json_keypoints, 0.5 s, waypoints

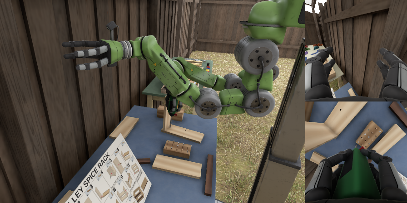R 438 2 249, 6 2 -100, -77 64 -3, 18, tips 20 -16 145, 18 18 145, -18 18 146, -18 -18 145. L 537 553 646, 45 89 1, 89 -45 1, 113, tips 18 65 146, 18 -64 147, -18 -64 147, -18 65 147. Base. Camera 50 965 790, 43 -79 -43, -87 -49 3
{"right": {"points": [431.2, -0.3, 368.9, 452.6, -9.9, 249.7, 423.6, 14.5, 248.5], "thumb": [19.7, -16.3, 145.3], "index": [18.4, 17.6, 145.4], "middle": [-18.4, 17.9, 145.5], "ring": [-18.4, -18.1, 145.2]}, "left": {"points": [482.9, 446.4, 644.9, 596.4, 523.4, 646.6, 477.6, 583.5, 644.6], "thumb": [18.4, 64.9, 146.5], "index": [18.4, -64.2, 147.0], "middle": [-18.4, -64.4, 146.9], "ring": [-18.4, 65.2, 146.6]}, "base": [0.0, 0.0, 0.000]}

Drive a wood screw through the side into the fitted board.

{"right": {"points": [380.8, 7.1, 338.2, 391.8, 4.6, 218.2, 370.7, 13.2, 218.2], "thumb": [17.7, 12.7, 129.3], "index": [19.4, -24.4, 119.4], "middle": [-17.4, -24.1, 119.5], "ring": [-17.4, 22.9, 120.2]}, "left": {"points": [469.5, 479.6, 654.7, 582.3, 557.5, 659.5, 463.0, 616.6, 657.2], "thumb": [18.4, 64.6, 146.6], "index": [18.4, -64.3, 147.0], "middle": [-18.4, -64.5, 146.8], "ring": [-18.4, 65.3, 146.6]}, "base": [-0.1, -0.1, 0.000]}
